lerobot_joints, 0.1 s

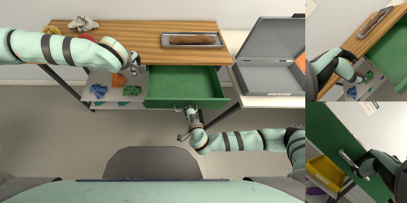R joints 34 53 -91 119 -16 -98 142, 384 -180 758, 57 1 -82, 82 1 57, 0, tips 14 36 102, 18 44 104, 2 39 104. L joints 89 55 -83 122 68 -82 117, 488 67 968, 7 -12 -99, -99 12 -8, 50, tips 13 -8 104, 18 -71 105, 3 -70 105. Torso joints 248. Base. Head 0 55. Camera 127 1 1354, 47 0 -88, 0 -100 0
{"right_j1.pos": 34.3, "right_j2.pos": 52.8, "right_j3.pos": -90.5, "right_j4.pos": 118.6, "right_j5.pos": -16.3, "right_j6.pos": -97.6, "right_j7.pos": 141.7, "right_grip.pos": 0, "right_thumb_x.pos": 14.3, "right_thumb_y.pos": 36.2, "right_thumb_z.pos": 102.5, "right_index_x.pos": 18.3, "right_index_y.pos": 43.5, "right_index_z.pos": 104.2, "right_middle_x.pos": 2.1, "right_middle_y.pos": 39.4, "right_middle_z.pos": 104.0, "left_j1.pos": 89.0, "left_j2.pos": 54.6, "left_j3.pos": -82.7, "left_j4.pos": 122.0, "left_j5.pos": 67.7, "left_j6.pos": -82.1, "left_j7.pos": 117.1, "left_grip.pos": 62, "left_thumb_x.pos": 12.8, "left_thumb_y.pos": -8.0, "left_thumb_z.pos": 104.2, "left_index_x.pos": 18.0, "left_index_y.pos": -70.7, "left_index_z.pos": 105.3, "left_middle_x.pos": 3.1, "left_middle_y.pos": -70.4, "left_middle_z.pos": 105.0, "t1.pos": 247.7, "forward.pos": 0.0, "left.pos": 0.0, "turn_left.pos": 0.0, "pan.pos": -0.1, "tilt.pos": 55.0}

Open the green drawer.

{"right_j1.pos": 33.0, "right_j2.pos": 53.5, "right_j3.pos": -90.7, "right_j4.pos": 120.0, "right_j5.pos": -17.2, "right_j6.pos": -98.6, "right_j7.pos": 141.8, "right_grip.pos": 0, "right_thumb_x.pos": 16.9, "right_thumb_y.pos": 62.2, "right_thumb_z.pos": 87.3, "right_index_x.pos": 15.6, "right_index_y.pos": 23.8, "right_index_z.pos": 93.2, "right_middle_x.pos": 3.8, "right_middle_y.pos": 34.7, "right_middle_z.pos": 101.1, "left_j1.pos": 89.0, "left_j2.pos": 54.5, "left_j3.pos": -82.7, "left_j4.pos": 122.1, "left_j5.pos": 67.7, "left_j6.pos": -82.3, "left_j7.pos": 117.3, "left_grip.pos": 62, "left_thumb_x.pos": 12.9, "left_thumb_y.pos": -7.6, "left_thumb_z.pos": 104.2, "left_index_x.pos": 18.0, "left_index_y.pos": -70.9, "left_index_z.pos": 105.2, "left_middle_x.pos": 3.1, "left_middle_y.pos": -70.2, "left_middle_z.pos": 105.0, "t1.pos": 247.9, "forward.pos": 0.0, "left.pos": 0.0, "turn_left.pos": 0.0, "pan.pos": -0.3, "tilt.pos": 55.0}
